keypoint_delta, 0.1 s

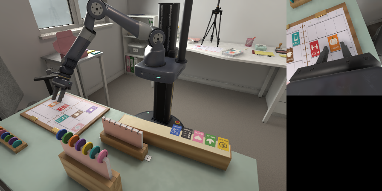R -505 480 734, -31 78 -55, -87 0 49, 42. Base. Camera 1293, -1 53 85, 100 1 0

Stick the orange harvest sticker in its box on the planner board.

R500497500501501500500501500 B500500500
